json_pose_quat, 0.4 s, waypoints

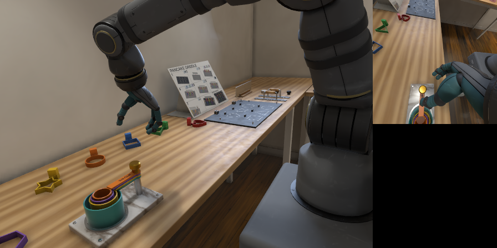R 470 113 1074, 51 17 -84, -46 -78 -43, 60, tips 13 3 104, 20 76 105, 5 76 106. Base. Camera 48 472 1254, 57 -76 -33, -81 -58 -7
{"arm": {"position": [0.470, 0.113, 1.074], "rotation": [0.163, -0.914, 0.293, -0.227], "gripper": 0.060, "thumb": [0.013, 0.003, 0.104], "index": [0.020, 0.076, 0.105], "middle": [0.005, 0.076, 0.106]}, "base": [0.000, 0.000, 0.000]}

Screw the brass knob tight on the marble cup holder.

{"arm": {"position": [0.469, 0.113, 1.077], "rotation": [0.169, -0.912, 0.291, -0.235]}}
